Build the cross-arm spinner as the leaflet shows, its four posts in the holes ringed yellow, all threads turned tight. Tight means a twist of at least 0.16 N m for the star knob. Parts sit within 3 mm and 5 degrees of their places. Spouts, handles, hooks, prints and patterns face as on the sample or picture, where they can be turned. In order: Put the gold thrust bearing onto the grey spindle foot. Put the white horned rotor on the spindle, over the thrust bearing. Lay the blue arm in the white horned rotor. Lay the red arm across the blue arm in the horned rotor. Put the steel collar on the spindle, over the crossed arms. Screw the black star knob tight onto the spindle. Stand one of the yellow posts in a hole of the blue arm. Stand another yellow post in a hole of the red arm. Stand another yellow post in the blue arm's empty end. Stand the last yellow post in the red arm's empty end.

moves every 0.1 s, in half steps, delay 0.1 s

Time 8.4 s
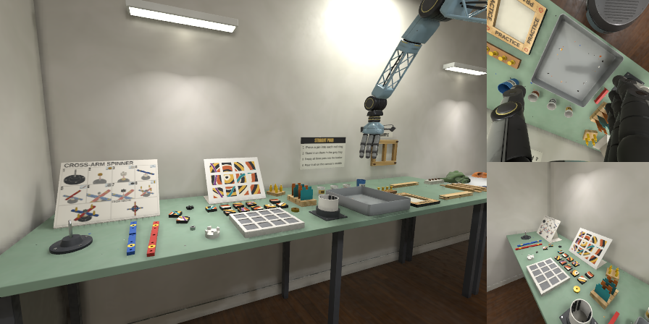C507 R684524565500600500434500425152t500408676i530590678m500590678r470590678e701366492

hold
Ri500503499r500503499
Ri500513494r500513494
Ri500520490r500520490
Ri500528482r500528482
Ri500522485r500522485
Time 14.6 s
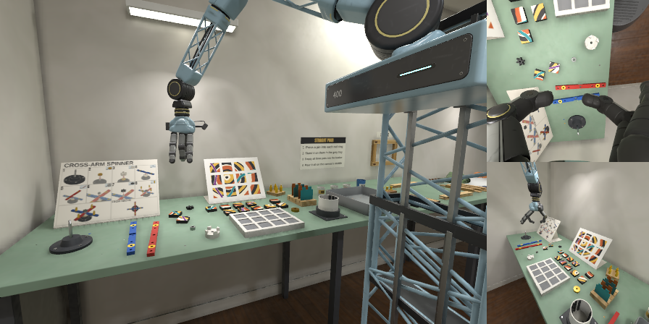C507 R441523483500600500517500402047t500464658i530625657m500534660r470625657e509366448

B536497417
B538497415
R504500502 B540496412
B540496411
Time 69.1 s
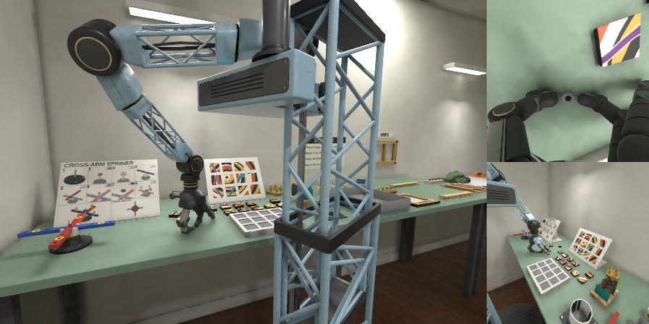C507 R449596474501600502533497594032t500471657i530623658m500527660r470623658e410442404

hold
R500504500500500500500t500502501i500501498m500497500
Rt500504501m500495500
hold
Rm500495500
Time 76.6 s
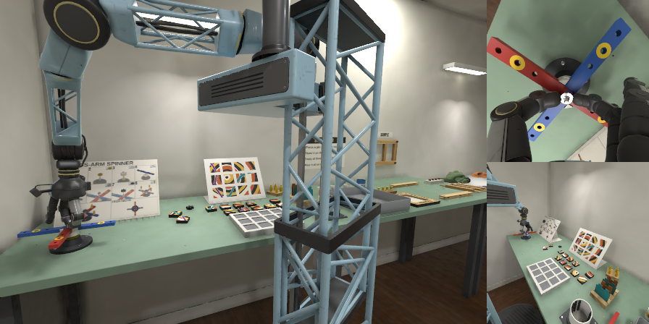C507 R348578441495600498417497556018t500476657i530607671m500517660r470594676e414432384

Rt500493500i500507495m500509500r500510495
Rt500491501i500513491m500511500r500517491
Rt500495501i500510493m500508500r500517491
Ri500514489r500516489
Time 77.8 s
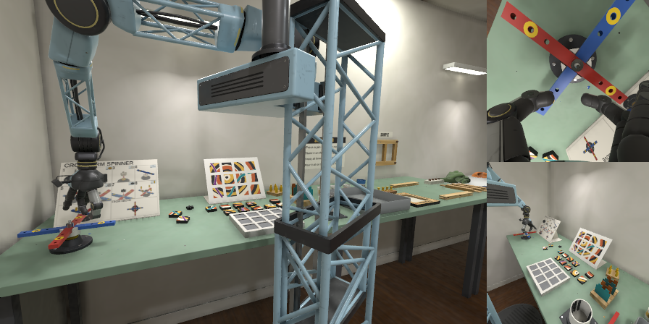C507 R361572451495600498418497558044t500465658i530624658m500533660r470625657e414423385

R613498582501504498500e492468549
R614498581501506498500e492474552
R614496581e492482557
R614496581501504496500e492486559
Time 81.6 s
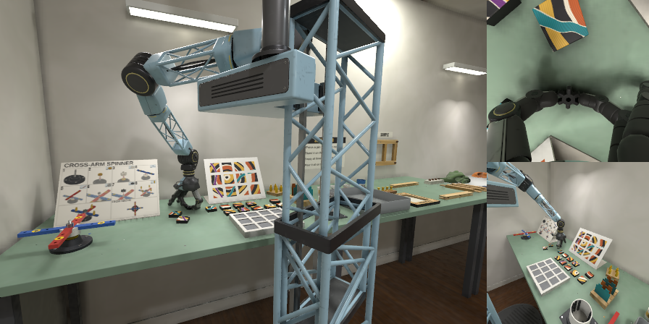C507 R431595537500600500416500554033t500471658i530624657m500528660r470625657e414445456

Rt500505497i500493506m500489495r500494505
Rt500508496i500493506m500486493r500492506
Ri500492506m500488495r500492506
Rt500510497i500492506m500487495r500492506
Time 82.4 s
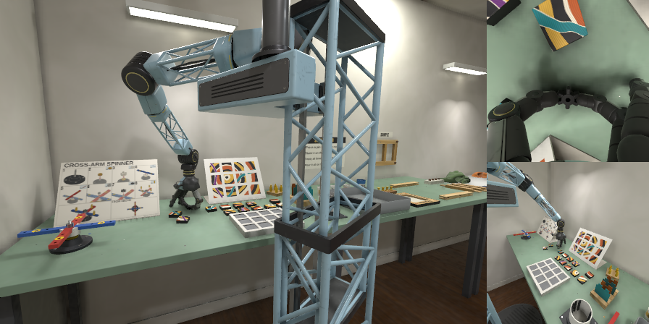C507 R431595537499600501415499553030t500472658i530612667m500525659r470611667e414444456

R503464492498498499500i500492505r500492505
R514446463498486499500i500492505r500492505
R526438427498472499500i500492505r500492504e483440437
R518434398500460500500i500493503r500492504e479436406
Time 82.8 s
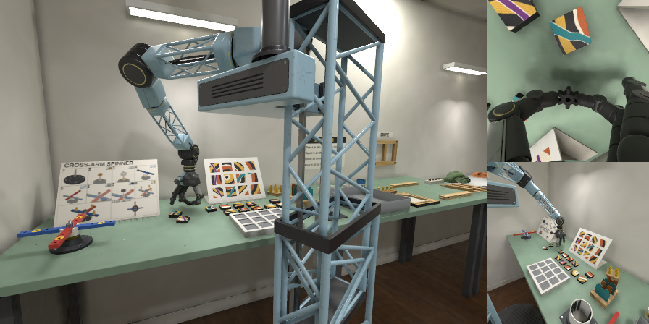C507 R433587533499600500412499548030t500472658i530603673m500525659r470602673e413438454

R501438384500452500500e482438390
R470446381500448497500e488440382
R445456384500448497500i500497501r500498501e495448380
R418464391498450499500e501456382
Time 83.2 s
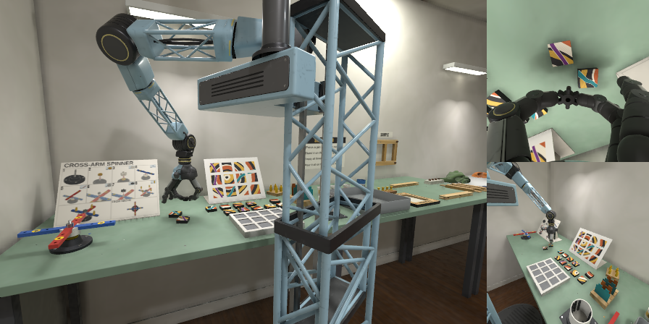C507 R430575509499600501401499516030t500472658i530597675m500525659r470596676e410425433

R405470397498452499500e506466388
R395476407498452499500e509472401
R392480411498454499500e510482412
R390482413500454500500e512486419
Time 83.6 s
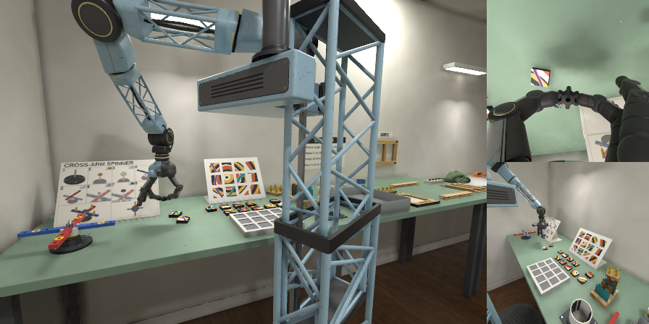C507 R411569489500600500402500481030t500472658i530595676m500525659r470595676e410417410

R389484414500454500500e514490423
R388486416500456500500e514498433
R388488416500456500500e512506441
R386490415499454502500e513508444
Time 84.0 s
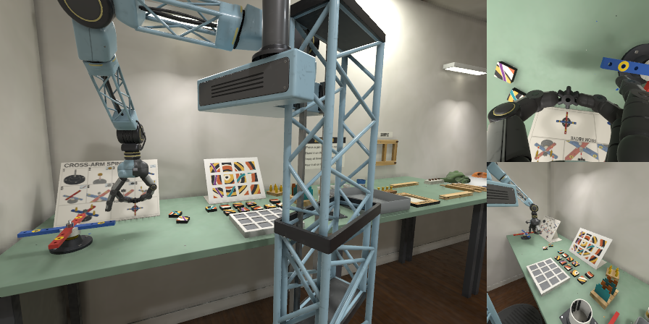C507 R388565471500600501413501451030t500472658i530595676m500525659r470595676e413416393

R388494413499454502500e510516455
R388498413499454502500e509522459
R392502414499454502500e507528465
R402506421499456502500
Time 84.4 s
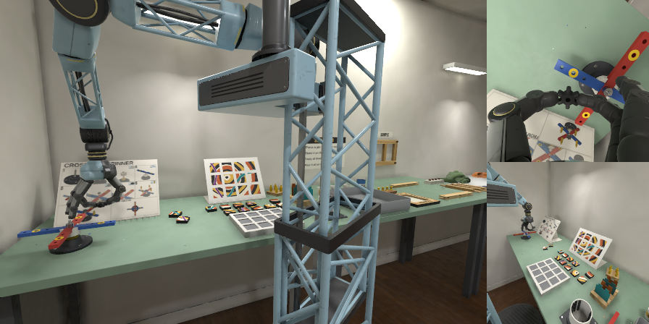C507 R365565453500600500434500425030t500472658i530595676m500525659r470595676e416419383

R417510431500462503500
R444516454500474503500e500530490
R468518473499486502500e501528493
R487514490499494502500e498514503
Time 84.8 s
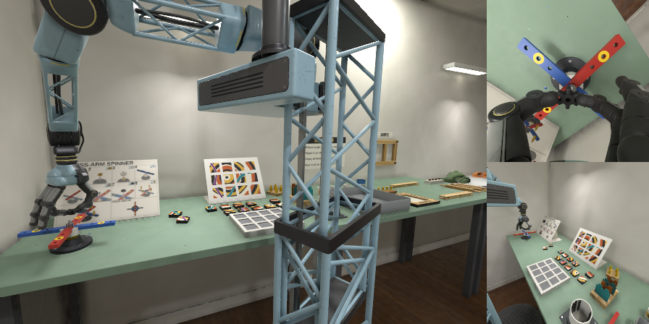C507 R349567441500600501454501411030t500472658i530595676m500525659r470595676e416425379

hold
hold
hold
hold
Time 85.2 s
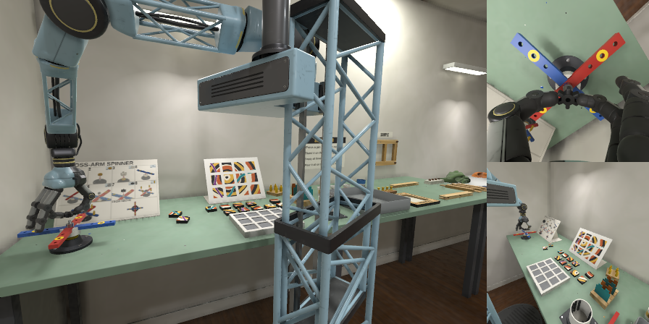C507 R348568440500600500455500411030t500472658i530595676m500525659r470595676e416427379

hold
R499504502
R499510502501500498500
R502514501
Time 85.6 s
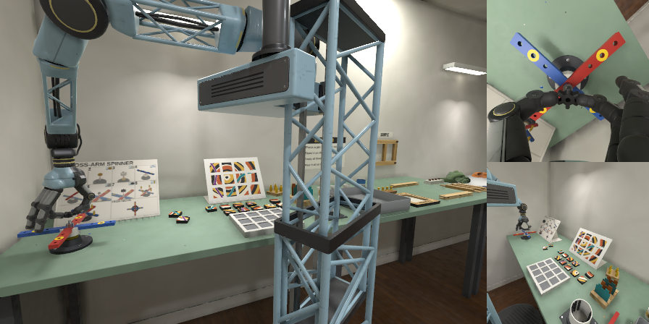C507 R348569440500600500455500411030t500472658i530595676m500525659r470595676e416427379

R500512500
R502510501
R502510501t500510495m500487496
R502510501
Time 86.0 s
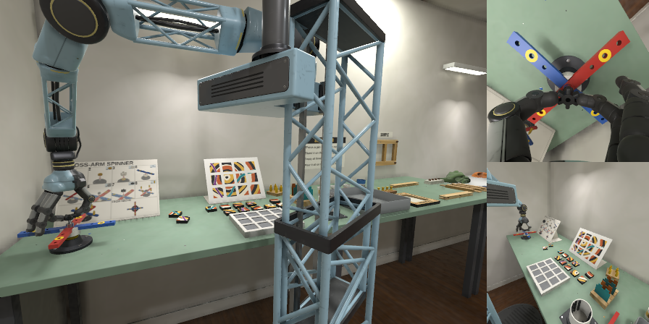C507 R348571440500600501455501411030t500472658i530595676m500525659r470595676e415429380

R500508500
hold
R501504498
hold
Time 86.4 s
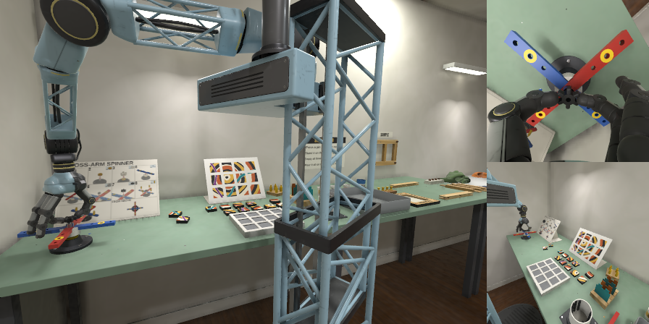C507 R348573440500600501455501411030t500472658i530595676m500525660r470595676e415430380

R500502500
R500502500
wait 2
R500502500498528499500t500505498m500493498e501512496
R500502500500556500500t500500501m500499500e503522487
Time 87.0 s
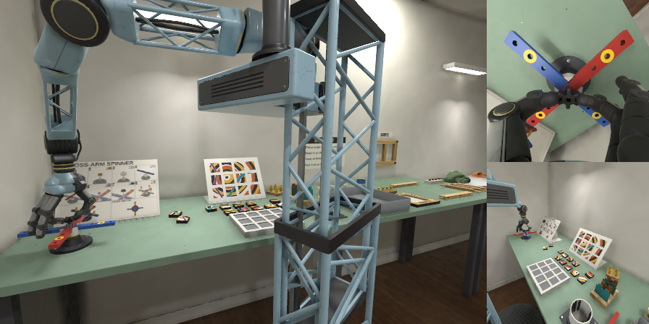C507 R348573440500600501454501411030t500472657i530595676m500525660r470595676e415431380

R500502500500574500500t500499500m500500501e507528478
R500502500500582500500m500499500
R499502502500586500500m500499500e503518490
R500500503500588500500t500501500
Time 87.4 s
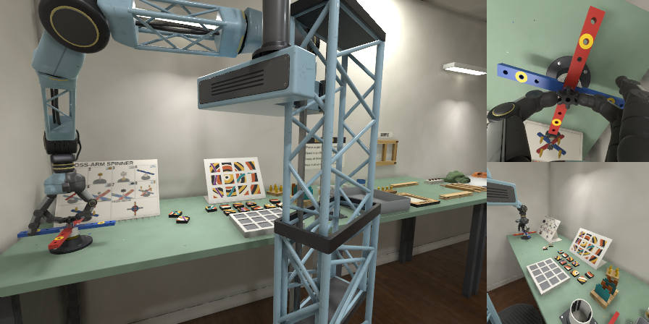C507 R348573440501600500415501447032t500471658i530595676m500526660r470595676e416435377

R500500503500588500500
R500500503500566500500
R500500503500532500500
Rt500502499e504512488
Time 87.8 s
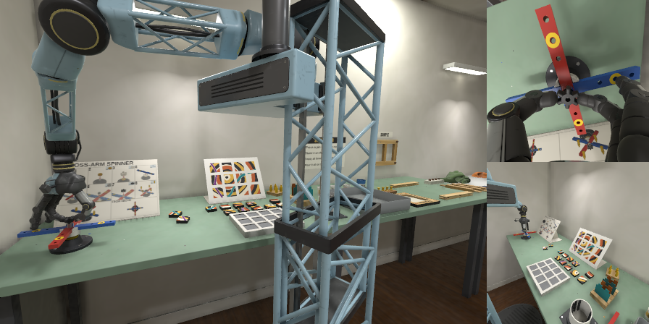C507 R348573440501600500400501497032t500471658i530595676m500526660r470595676e417436376

Re503512492
hold
hold
Rm500499499
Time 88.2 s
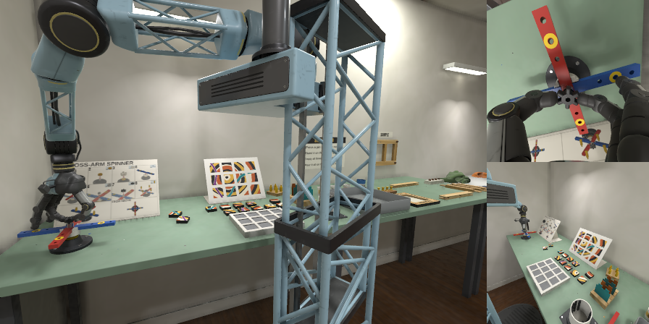C507 R348573440501600500400501498032t500471658i530595676m500526660r470595676e417438375

R499500502t500498499m500503499
R497500500m500504499
Rt500497499m500504500
R502498501
R513498500m500500501
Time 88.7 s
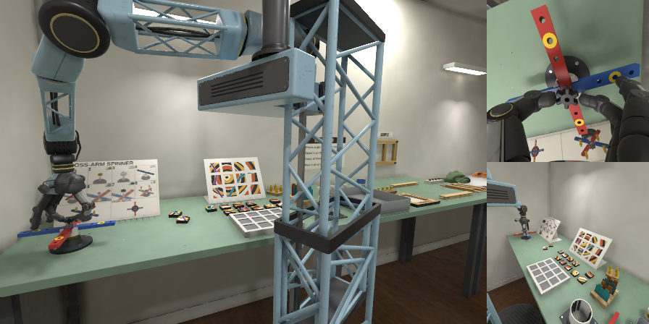C507 R348573440501600500400501498038t500468657i530595676m500530660r470595676e417438375

R523500503
R519500515t500500501i500509496r500509496
R506502528
R479502524500500500500m500495498
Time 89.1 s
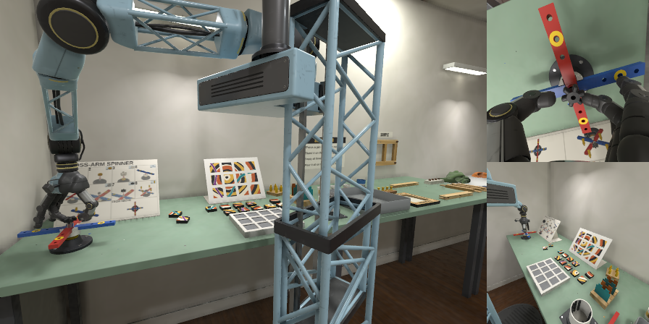C507 R350573442500600500400501498043t500468657i530599674m500534662r470599675e417436375

R460502507m500495498e494526518
R465500470i500505497r500504497e503518492
R492500445i500512492m500499500r500512492e513502467
R520498447t500503500i500511493m500501500e517486455
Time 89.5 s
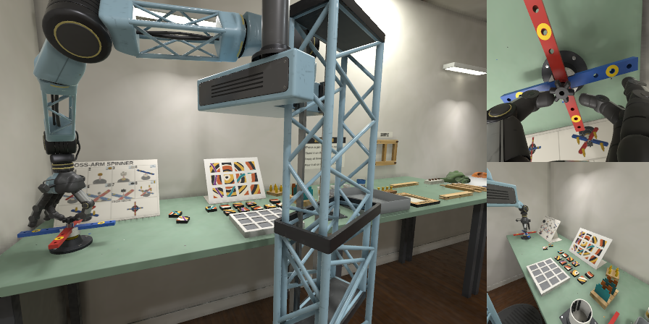C507 R346573442501600500400501498042t500463658i530605671m500529660r470605671e416440378

R538500477t500507499
R534502524
R509498557t500502499i500505497r500504497
R480502552i500504497m500495499r500504497
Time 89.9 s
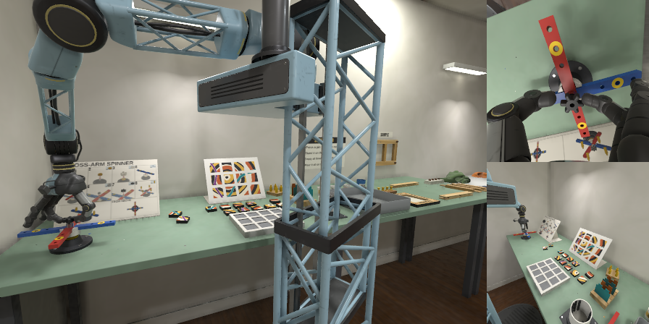C507 R350573439500600500400500497043t500469658i530615665m500535661r470615665e418436372

R458500518t500499500m500494499e488522526
R465500470i500502498r500503498e505520491
R490500444i500503497m500499500r500503497
R519500449t500503500
